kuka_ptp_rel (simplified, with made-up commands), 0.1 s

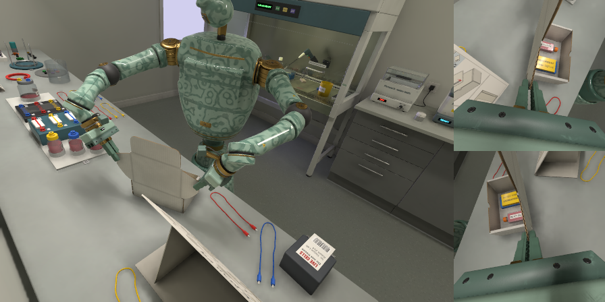R joints 77 34 -73 66 131 -87 -41, 583 -155 167, -2 59 -81, 100 1 -1, 3. L joints 85 36 -89 67 140 -78 -46, 581 163 166, -1 -58 -81, -100 -1 2, 7. Torso joints 351. Base. Camera 1133 383 705, -81 -21 -55, -33 93 13

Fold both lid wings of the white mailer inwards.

R: PTP_REL {A1 -0.10, A2 0.06, A3 -0.04, A4 0.25, A5 -0.14, A6 0.17, A7 0.11}
R: GRIP(0.3)
L: GRIP(4.2)
